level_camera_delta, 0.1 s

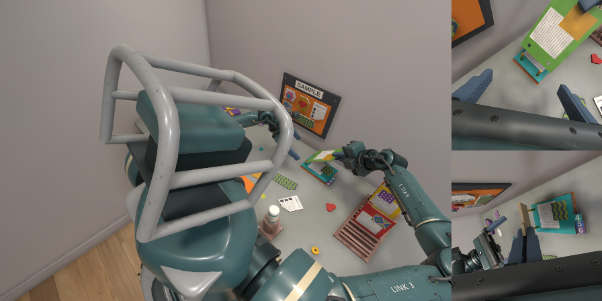R 389 638 546, -26 65 71, 43 74 -52, 4. L 273 690 646, 68 71 -18, -25 0 -97, 110. Base. Camera 774, -3 73 68, 100 4 0

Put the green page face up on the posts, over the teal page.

R496504505500500500496 L500500500 B500500500
